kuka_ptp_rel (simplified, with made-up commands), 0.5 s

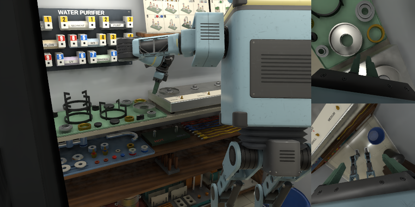R joints 111 30 -73 133 -79 103 -76, 310 -97 1053, 0 0 -100, 0 -100 0, 110. L joints 82 77 -77 117 -117 88 -59, 402 453 874, 5 27 -96, 98 -19 -1, 18. Torso joints 448. Base. Camera -1009 421 1287, 95 2 -33, 2 -100 1

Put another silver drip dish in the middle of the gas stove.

R: PTP_REL {A1 0.01, A2 -0.10, A3 -0.02, A4 -0.02, A5 -0.01, A6 -0.01, A7 0.07}
L: PTP_REL {A1 -3.80, A2 1.64, A3 -1.98, A4 -3.37, A5 -5.25, A6 -5.48, A7 -1.49}
